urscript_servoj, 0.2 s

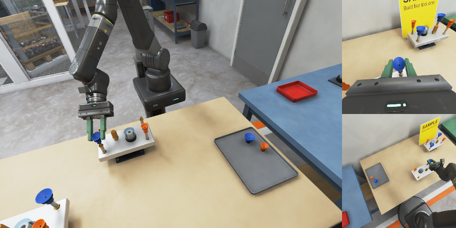R joints 55 32 98 92 31 65, 468 -369 1025, 81 -24 -53, -29 -96 0, 32. Torso joints 489. Base. Camera 960 -266 1479, -71 25 -66, 39 92 -6
servoj([0.9517, 0.5516, 1.7099, 1.6114, 0.5475, 1.1398])
rq_move(182)
set_torso([0.489])
set_base([0.000, 0.000, 0.0000])

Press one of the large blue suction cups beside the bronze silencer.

servoj([0.9579, 0.5657, 1.7133, 1.6362, 0.5535, 1.1061])
rq_move(187)
set_base([0.000, 0.000, -0.0003])
